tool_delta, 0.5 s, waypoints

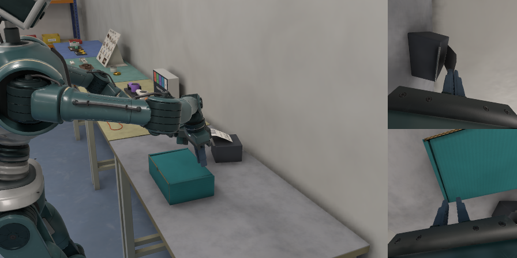R 23 577 1179, 17 98 7, -37 0 93, 19. L 49 592 1478, 100 8 -3, 8 -100 1, 0. Base. Camera 706, 0 36 93, 100 1 0

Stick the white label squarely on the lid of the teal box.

R500500500 L457529474503506499501 B500500500
